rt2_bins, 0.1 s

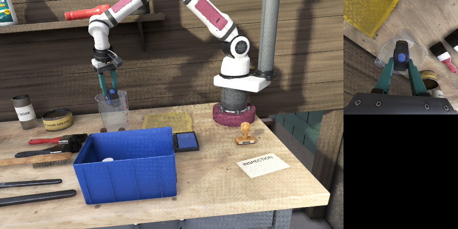R 348 -333 164, -13 -25 -96, 98 -14 -10, 32. Camera 811 430 426, -66 -64 -40, -67 74 -8

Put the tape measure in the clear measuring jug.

0 128 128 116 129 125 128 255
